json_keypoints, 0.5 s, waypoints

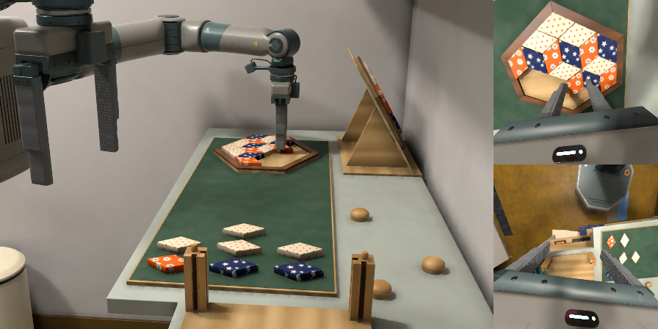R 475 -216 263, 0 0 -100, 0 100 0, 128. L 466 644 44, 0 0 -100, -24 97 1, 52. Base. Camera 940 -812 500, -35 88 -32, 93 37 0
{"right": {"points": [474.9, -216.5, 383.4, 474.5, -290.4, 263.4, 474.5, -142.4, 263.4]}, "left": {"points": [466.6, 643.0, 163.8, 457.7, 678.3, 43.9, 475.2, 608.7, 43.6]}, "base": [0.0, 0.0, 0.000]}

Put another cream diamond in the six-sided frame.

{"left": {"points": [468.8, 627.9, 176.9, 458.7, 662.8, 57.0, 478.7, 593.9, 56.7]}}
